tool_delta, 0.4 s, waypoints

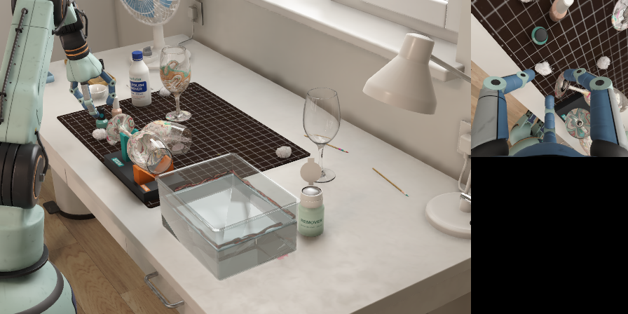R -389 779 1809, 18 98 10, 87 -11 -49, 54, tips 0 -35 146, 30 17 147, -31 18 146. Base. Camera 878, -1 46 89, 100 3 0

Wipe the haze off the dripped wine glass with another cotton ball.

R497494522500500499501t500500500i500500500m500500500 B500500500
